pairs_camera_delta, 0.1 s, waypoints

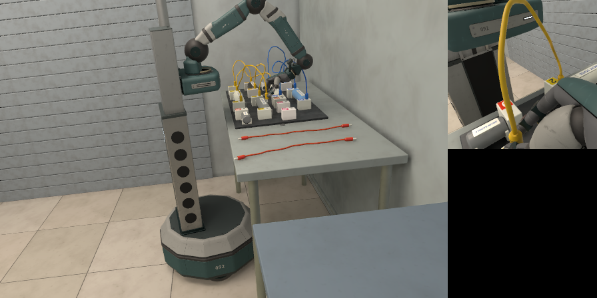R 210 -263 1696, -44 88 -20, -67 -18 72, 2, tips 16 35 124, 16 59 125, 7 45 63. Base. Camera 1371, -10 -92 -39

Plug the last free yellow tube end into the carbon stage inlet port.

position x=+1 y=+20 z=+10 rotation rx=+0.8 ry=-1.3 rz=+0.8 grip=-2 thumb thumb_x=+1 thumb_y=+8 thumb_z=-2 index index_x=+1 index_y=-8 index_z=-3 middle middle_x=+0 middle_y=+0 middle_z=+0
